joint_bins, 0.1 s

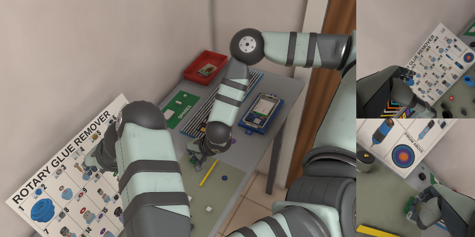R joints 97 -13 44 92 63 27 37, 470 -9 13, 0 2 -100, 95 -31 0, 0, tips 15 30 91, 16 47 92, 5 37 55, -8 36 48. L joints 148 62 57 121 72 -1 -34, 468 294 329, 0 0 -100, -100 0 0, 81, tips 13 10 103, 18 -89 104, 3 -89 105, -11 -90 102. Torso joints 823. Base. Camera 90 513 879, 45 -54 -71, -83 -54 -11

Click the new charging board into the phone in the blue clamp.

129 128 129 129 128 128 128 0 128 129 128 128 128 128 128 128 128 128 128 128 128 128 128 128 128 128 128 255 128 128 128 128 128 128 128 128 128 128 128 128 128 128 128 128
